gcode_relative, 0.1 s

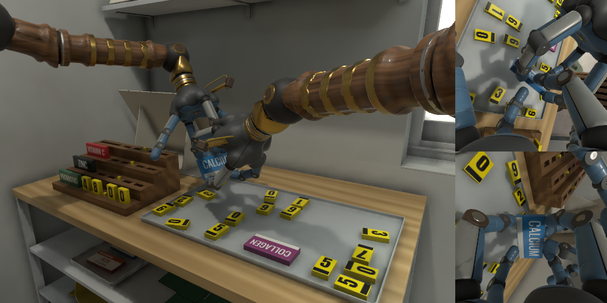R 655 -120 130, 46 65 -61, 83 -6 56, 75, tips 0 -48 178, 47 -1 178, 0 47 178, -48 -1 178. L 679 -96 154, -35 -50 -79, -46 -65 61, 20, tips 0 20 179, 146 0 158, 0 -20 178, -146 0 157. Base. Camera -33 -386 377, 91 32 -28, 32 -95 -2

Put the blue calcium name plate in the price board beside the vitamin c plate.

T1 G91 G1 X0.0 Y0.0 Z0.0 A0.0 B0.0 C0.0 S60.5
T2 G91 G1 X-1.4 Y-1.7 Z-3.4 A0.0 B0.0 C0.0 S20.2
